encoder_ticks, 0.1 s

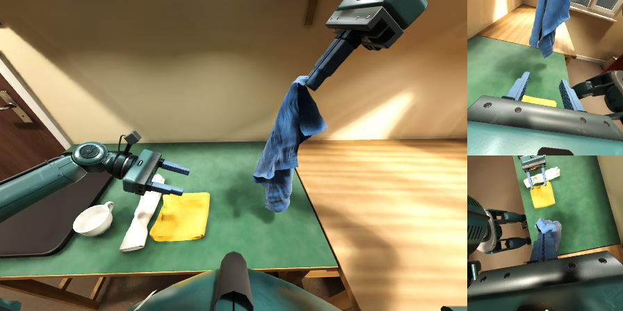R joints 109 45 -66 93 -55 100 -26, 411 -138 1230, 0 50 -87, 100 0 0, 2. L joints 43 65 -50 111 132 -57 110, 402 139 980, -1 -92 -39, -100 1 -1, 60. Torso joints 372. Base. Head 0 40. Camera 114 0 1310, 77 0 -64, 0 -100 0
3288,2557,1300,3109,1420,3181,1752,2,2541,2791,1480,3312,3554,1404,3294,60,372,0,0,2048,2048,2503

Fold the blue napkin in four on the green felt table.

3287,2557,1300,3109,1420,3181,1752,2,2541,2790,1480,3312,3554,1404,3294,60,372,0,0,2048,2048,2503
